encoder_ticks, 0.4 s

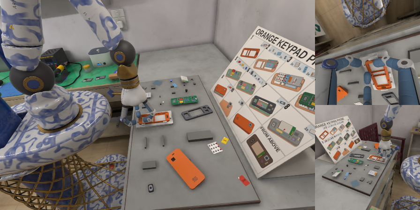R joints -20 18 -31 140 7 24 -46, 344 -70 38, -1 -11 -99, 86 51 -7, 30, tips 0 -23 133, 20 11 133, -20 11 132. Torso joints 455. Base. Camera 373 -513 453, 8 77 -63, 97 -21 -12
1816,2253,1695,3646,2125,2318,1522,30,0,-23,133,20,11,133,-20,11,132,455,0,0,2048

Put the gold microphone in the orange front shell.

1744,2280,1630,3637,2106,2325,1661,30,0,-23,133,20,11,133,-20,12,133,455,0,0,2048
